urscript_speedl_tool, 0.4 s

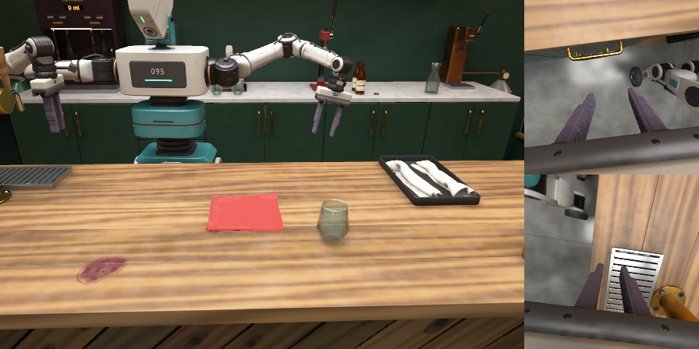R -689 382 1253, 0 100 0, 4 0 -100, 30. L 244 455 1456, -20 98 -4, -98 -21 -4, 60. Base. Camera 1463, 0 40 91, 100 -1 0

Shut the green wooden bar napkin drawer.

speedl(in_tool([0.000, 0.000, 0.000, 0.00, 0.00, 0.00]), a=5) # right
rq_move(195) # right
speedl(in_tool([0.017, 0.012, -0.032, 0.00, -0.04, 0.00]), a=5) # left
rq_move(136) # left
set_base([0.000, 0.000, 0.000])
